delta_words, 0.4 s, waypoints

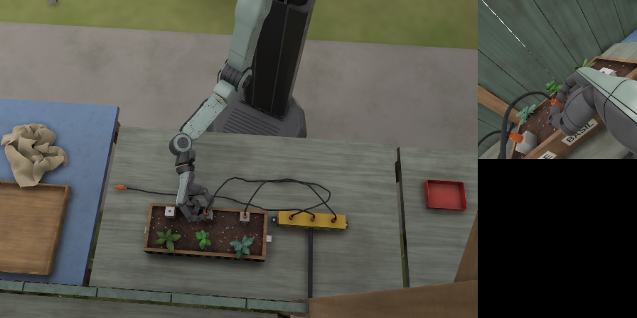R -108 1341 296, 75 28 -60, -63 4 -78, 2, tips 26 41 129, 25 70 133, 8 54 76, -14 52 67. Base. Camera 1457, 0 94 35, 100 0 0

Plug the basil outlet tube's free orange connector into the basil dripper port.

R right 1 down 1 tipaway 0 open 14t498489500i498511498m500499507r500499506 B500500500
